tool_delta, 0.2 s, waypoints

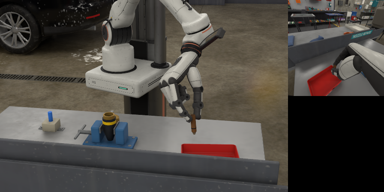R 130 516 1107, 27 87 -42, -85 1 -53, 1, tips 21 51 176, 23 82 177, 9 64 89, -15 61 79, -31 59 72. Base. Camera 1521, -1 38 93, 100 2 0

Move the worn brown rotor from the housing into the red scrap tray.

R520479534502502498499t501508497i501491497m500499500r500500500l501500501 B500500500
